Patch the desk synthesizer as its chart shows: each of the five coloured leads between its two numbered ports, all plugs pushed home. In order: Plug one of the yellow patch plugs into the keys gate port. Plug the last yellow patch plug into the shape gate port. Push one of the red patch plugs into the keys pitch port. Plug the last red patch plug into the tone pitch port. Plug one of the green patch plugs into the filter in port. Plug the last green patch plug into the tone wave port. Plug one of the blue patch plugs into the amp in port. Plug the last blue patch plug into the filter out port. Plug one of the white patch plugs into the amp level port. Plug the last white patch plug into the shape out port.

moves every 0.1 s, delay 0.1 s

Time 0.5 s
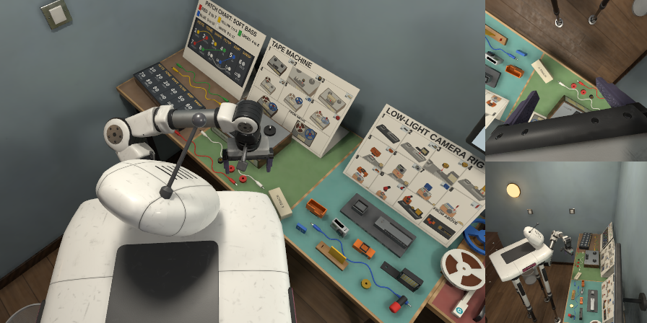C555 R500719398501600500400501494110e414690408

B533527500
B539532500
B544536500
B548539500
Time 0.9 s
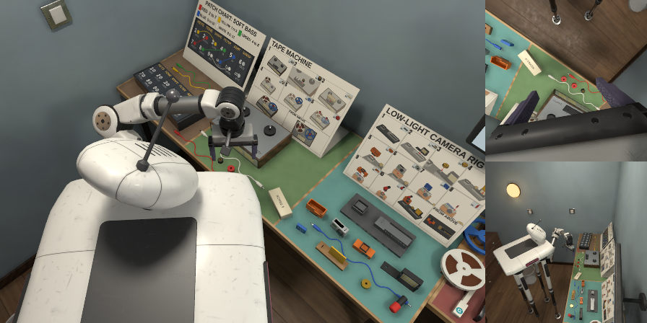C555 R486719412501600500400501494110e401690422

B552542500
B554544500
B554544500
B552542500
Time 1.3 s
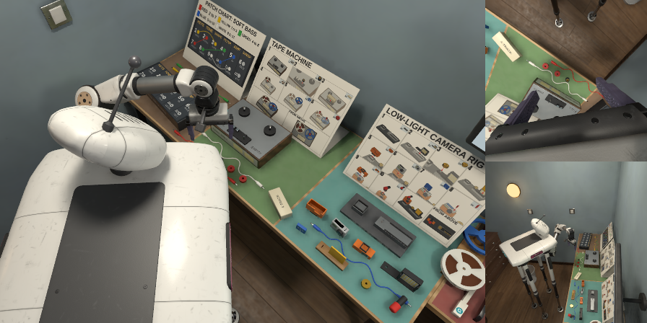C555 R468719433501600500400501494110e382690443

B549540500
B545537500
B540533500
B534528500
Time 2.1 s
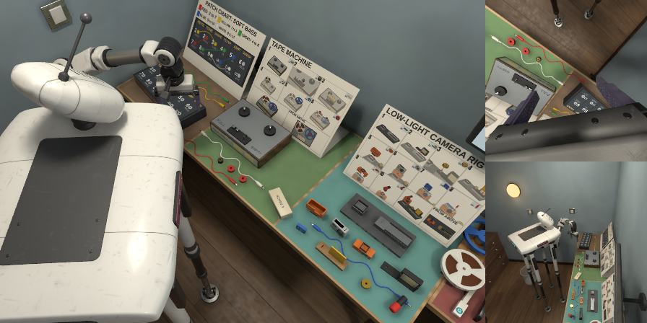C555 R443719460501600500400501494110e358690469

hold
hold
hold
hold
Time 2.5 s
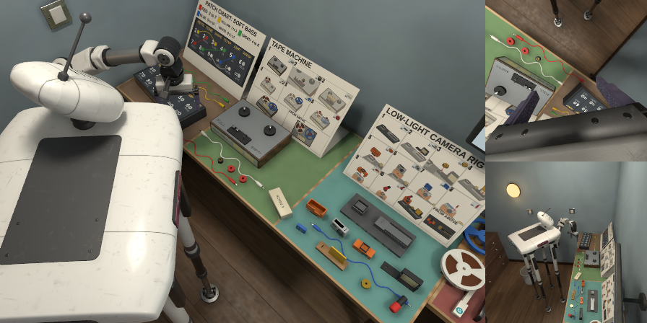C555 R444719459501600500400501494110e358690469

R497504514501498500460
R493508530502495500460
R489512546503492500460
R487514555504490500460
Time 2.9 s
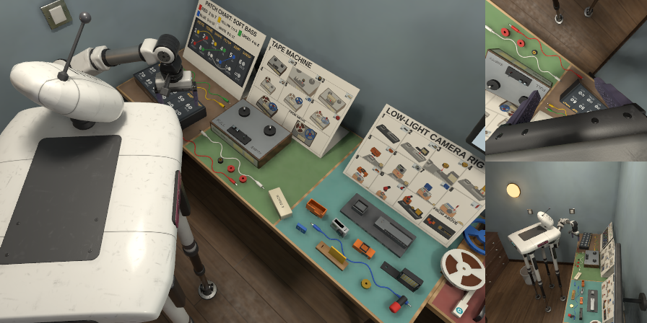C555 R441722470501600502401501488090e355693469

R486515560505490500460
R485516561505490500460e490512498
R485516561505490500460
R485515561505489499463
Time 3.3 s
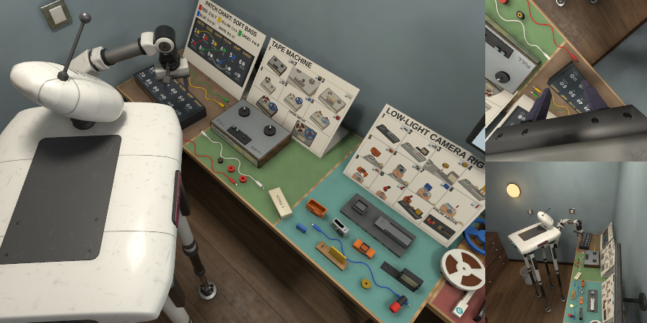C555 R435728494500600508403502474044e352699469

R486515561505489499500
R486515562506489500500
R486515562506490500500
R486516561506490500500
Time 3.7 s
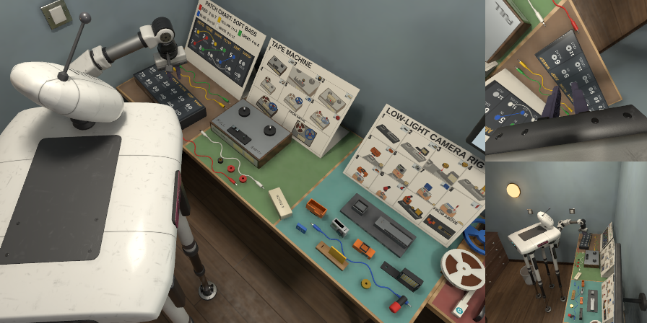C555 R429734519499599514409504460022e352703471

R485516561505490500500
R486515561505489500500
R486515562505489500500
R486516562506490500500
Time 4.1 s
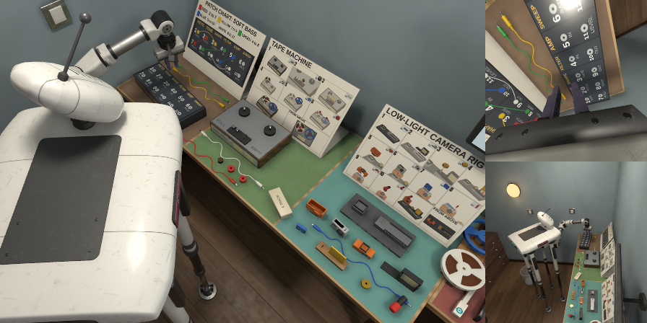C555 R422741543496598519416507447022e357706476

R486518561506490500500
R487520560506490500500
R489526557505490500500
R491531553505491500500
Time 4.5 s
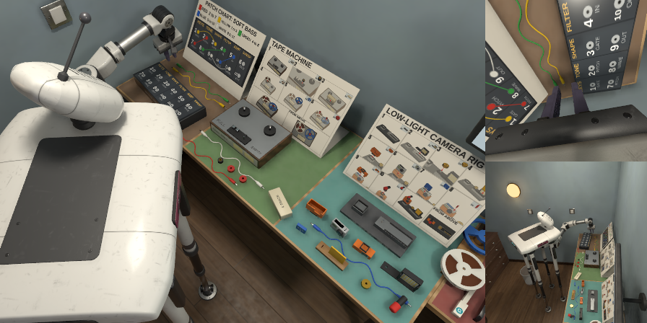C555 R416750567493597524424510436022e366710483

R494532542504493500500
R496528532504495500500
R498521521503497500500
R500514514502498500500
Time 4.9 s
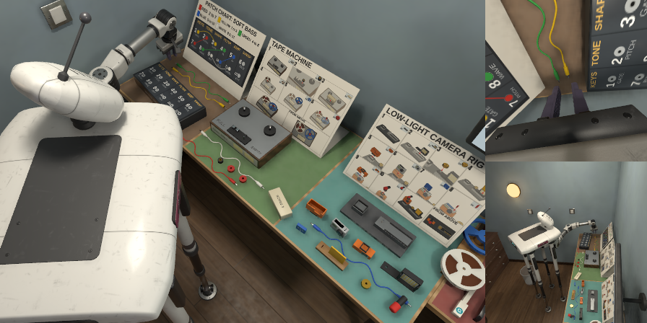C555 R414762581491596527429513430022e374717487

R500507507
hold
hold
hold
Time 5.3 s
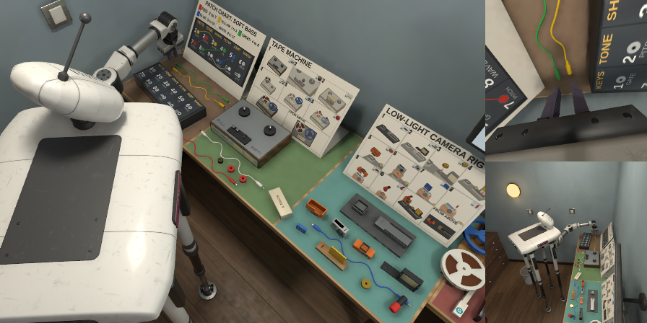C555 R414763583491596528430513430022e375718488

hold
hold
R501499500
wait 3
R499512499504499508500
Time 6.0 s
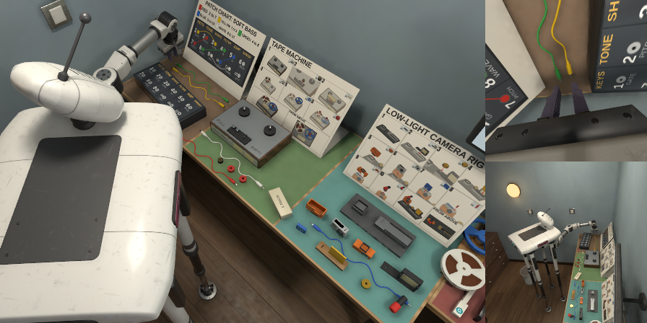C555 R414763583491596528430513430022e375718488

R499523498507499517500
R499531498508499521500
R499529499507498519500
R499527500505498512500
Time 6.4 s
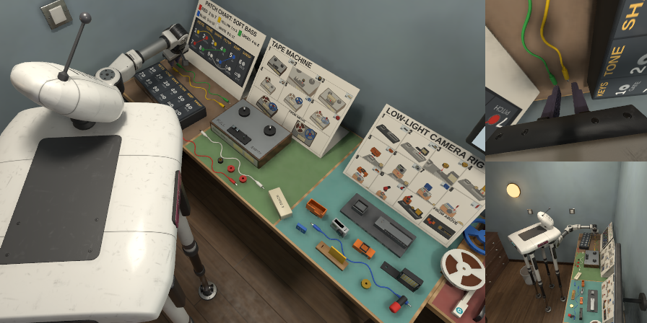C555 R413774582467587536430503429022e378719489

R501523500
R500517500
R500512499500500501478
hold
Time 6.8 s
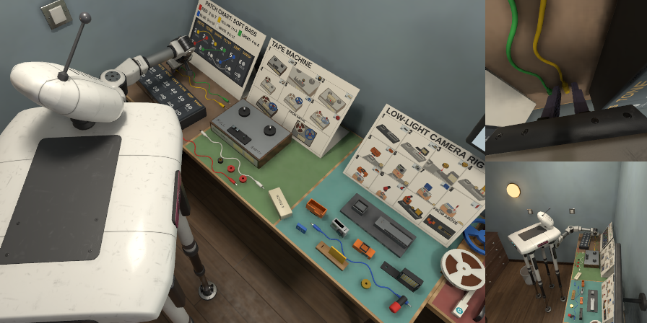C555 R413781582462585537430501428022e379722490

hold
R500503500
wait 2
R500501500500500499500
R500492500500497495500
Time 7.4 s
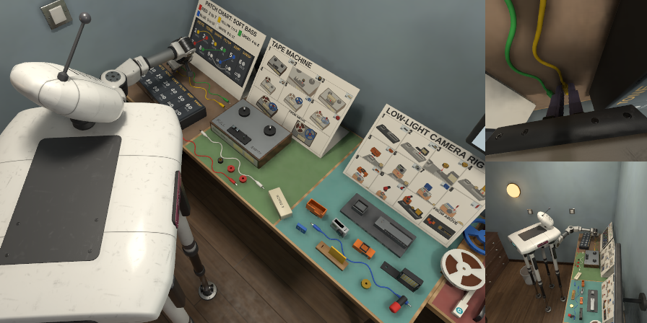C555 R413781582462584538430500428010e379722490

R501481500500494490500
R500464500500489484500
R499457499500485479500e488490495
R498460498501483477500e484494494
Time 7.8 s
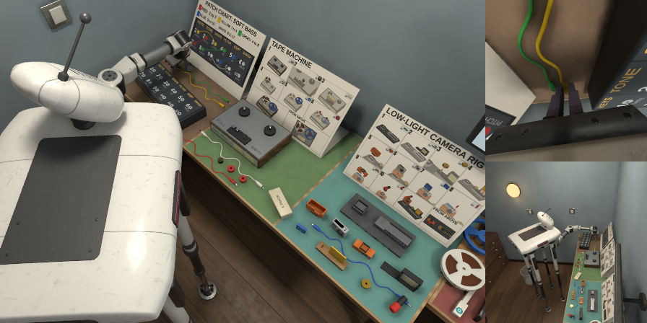C555 R414771582472590534439511421010e376718488

R497470497501482476500
R496479496501482476500
R496484495501483476500
R496487495501483476500
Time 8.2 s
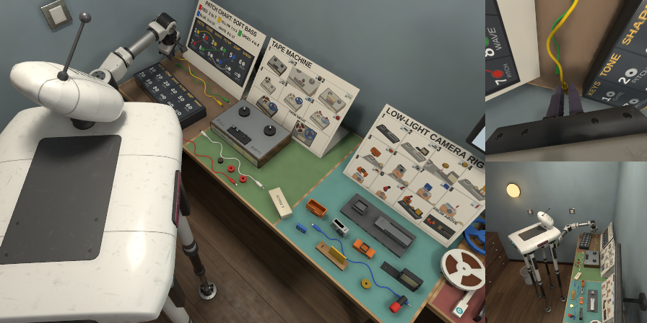C555 R412760580495595532468529410010e367719485

R495487495501483476500
R494487494500483476500
R494488494500483475500
R493490493501483475500
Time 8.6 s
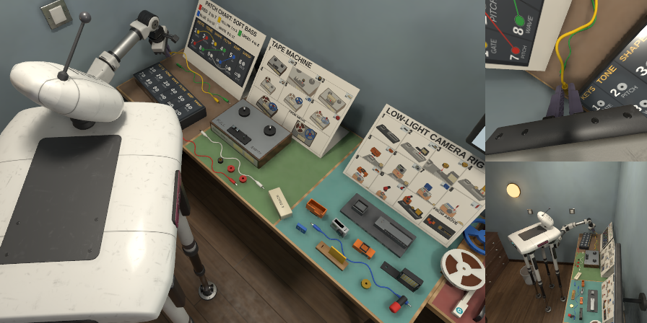C555 R410754578519592535502535406010e356724479

R491494492501483476500
R489499491501483476500
R486503490501483476500
R483506489501483476500
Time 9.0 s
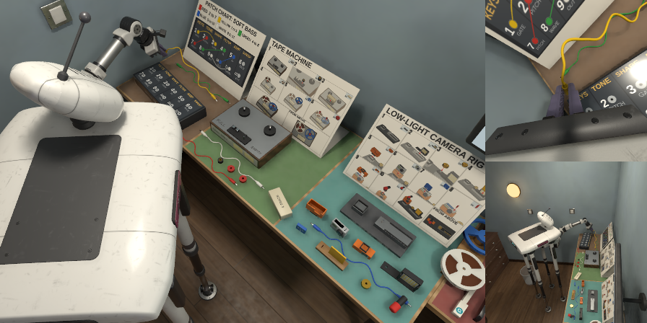C555 R406752575539581544536531412010e344735470

R482508488501484476500
R481509487501484476500
R481509488501484476500e484546466
R484507489500486480500
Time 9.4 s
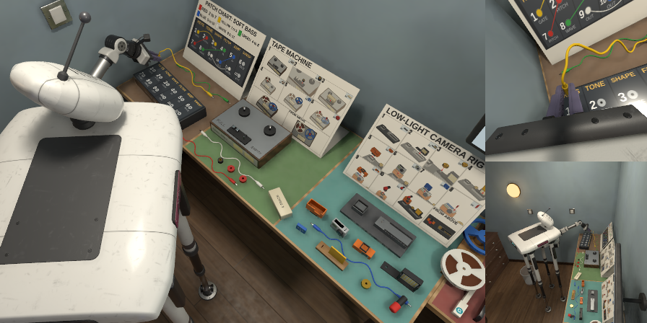C555 R398755570552564556563515424010e335751456

R489505492500489484500
R493504495500493490500
R495503496500495493500
R497502498
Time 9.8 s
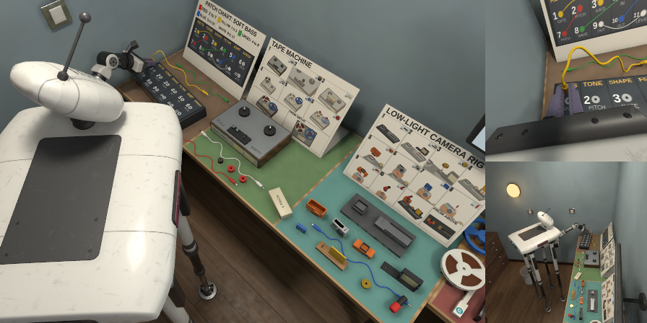C555 R394758567555553564575501434010e333761449

hold
hold
hold
hold
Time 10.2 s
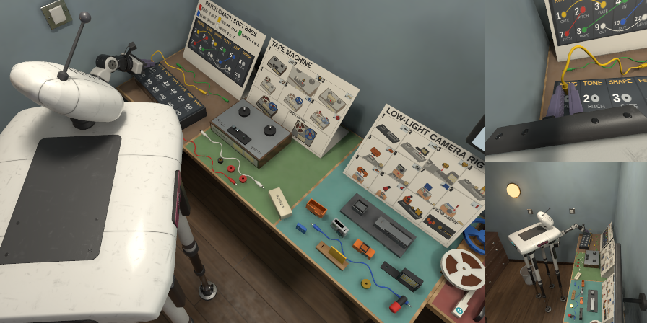C555 R393758566555552565576500435010e333761449

R498505501
R496510502
R497511502
R499508501
R500507500
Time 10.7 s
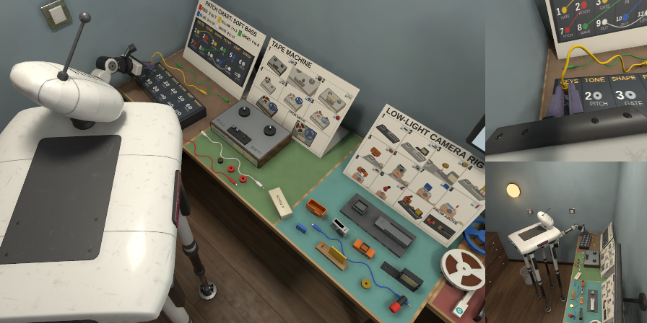C555 R392761567555552565576500435010e334763448

R500509500
R500516500500500500500
R501521500
R501518500
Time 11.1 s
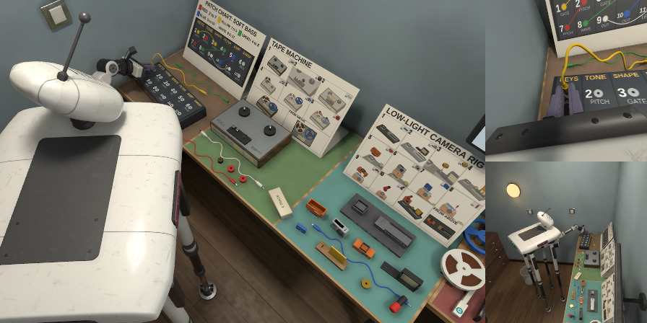C555 R392764567556550566576501435010e334766447

R501515501
hold
hold
R501507501
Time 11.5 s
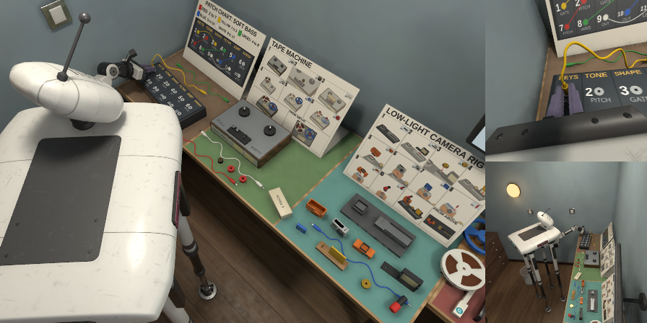C555 R392765567556549567576501436010e334767446

R501503501497500502514
R501502501
hold
hold
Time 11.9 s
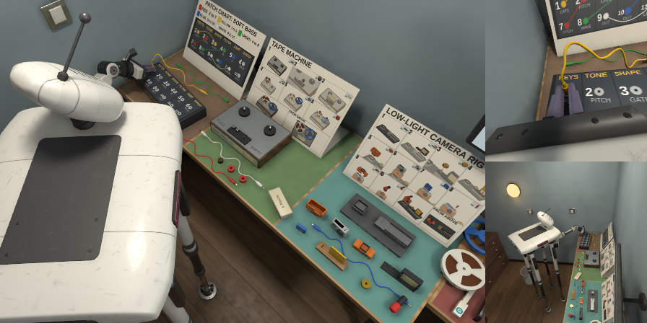C555 R392765567555551566576500436010e334766447

hold
R500500500
R499498498
R494494493
